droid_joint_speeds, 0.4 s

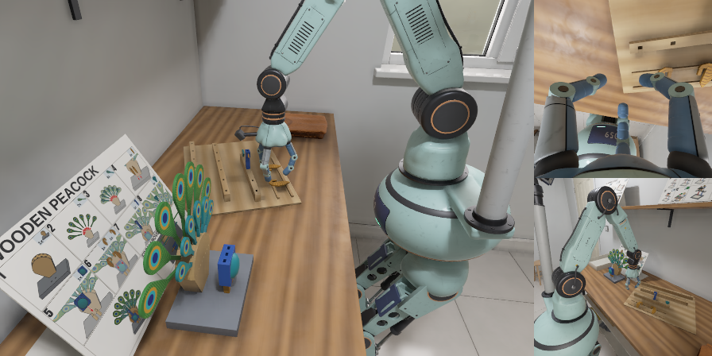R joints 2 19 123 4 32 103, 378 -3 120, -2 3 -100, -30 -95 -2, 54, tips 0 -35 147, 30 17 147, -30 18 147. Torso joints 283. Base. Camera 312 805 595, 9 -85 -52, -99 -11 2

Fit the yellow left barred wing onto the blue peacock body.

[0.46, 0.23, -0.03, 0.05, -0.21, 0.59, 0.62, 0.000, 0.000, 0.000, 0.000, 0.000, 0.000, 0.000, 0.000, 0.000, 0.000, 0.000, 0.000, 0.000]
